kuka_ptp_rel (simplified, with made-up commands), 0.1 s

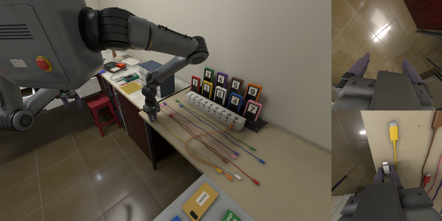R joints 62 51 -117 115 -48 -35 91, 261 -246 13, 0 1 -100, 80 -61 0, 22. L joints -31 -2 8 129 14 -98 -22, 247 305 85, 0 0 -100, 0 -100 0, 94. Torso joints 487. Base. Camera -455 -503 672, 76 18 -62, 19 -98 -5

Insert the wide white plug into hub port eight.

R: GRIP(0.0)
